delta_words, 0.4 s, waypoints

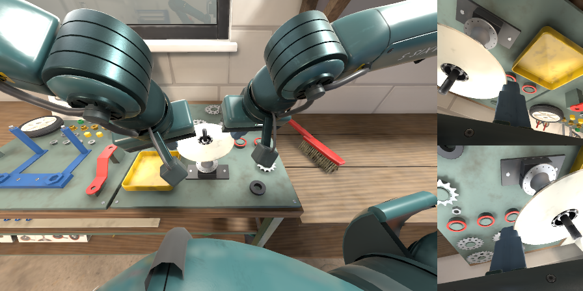R 41 212 274, -21 84 49, -97 -11 -22, 0. L -101 212 240, -5 85 53, -96 11 -26, 0. Base. Head -14 42. Camera 338, 0 67 74, 100 0 0

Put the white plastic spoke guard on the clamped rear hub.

R left 5 down 11 near 2 tipnear 1 ccw 1 tipleft 1 L right 6 down 10 away 1 cw 1 tipright 1 B499499500
